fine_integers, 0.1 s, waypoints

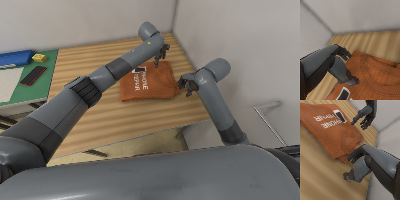R 446 -226 61, -15 -3 -99, 96 22 -15, 45, tips 17 16 124, 26 77 125, 6 78 125, -15 78 121. L 664 -120 79, -11 0 -99, -86 51 9, 76, tips 17 -1 124, 28 -93 125, 6 -93 125, -17 -93 121. Base. Camera 117 -7 563, 50 -5 -86, -10 -99 0
44596,-22567,6127,-18983,-23715,1798,4459,1680,1642,12363,2632,7750,12486,560,7752,12453,-1533,7773,12137,66353,-11963,7852,15113,-26468,-824,7592,1701,-56,12362,2778,-9291,12488,560,-9306,12474,-1670,-9271,12104,0,0,0

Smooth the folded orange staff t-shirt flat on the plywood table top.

44920,-22561,3780,-19039,-23481,1919,4522,1672,1655,12364,2643,7759,12488,560,7736,12450,-1539,7813,12081,66289,-13498,4499,15089,-26526,-776,7521,1698,-119,12416,2738,-9314,12485,560,-9264,12474,-1661,-9291,12103,1,0,-3
